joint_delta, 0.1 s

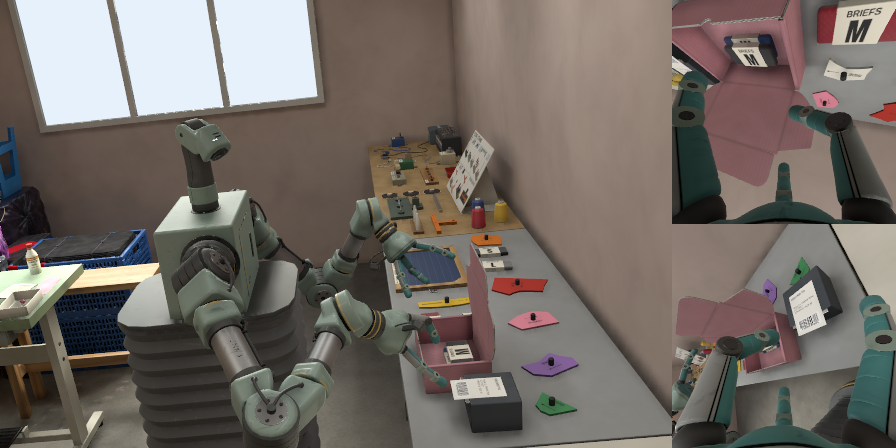R joints 38 59 -43 139 58 -78 -114, 493 -202 211, 74 35 -57, -52 -25 -82, 117, tips 0 -15 146, 80 46 142, -80 47 142. L joints 29 17 0 123 92 -137 7, 536 203 185, 57 -36 -74, -18 82 -54, 117, tips 0 15 146, 80 -47 142, -80 -46 142. Torso joints 400. Base. Camera 362 -1460 934, -3 95 -32, 99 -1 -11

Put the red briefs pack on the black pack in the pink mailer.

R499500500500499500500499t500500500i500500500m501499500 L501549522446580531720499t500500500i500500500m500500500 B500500500
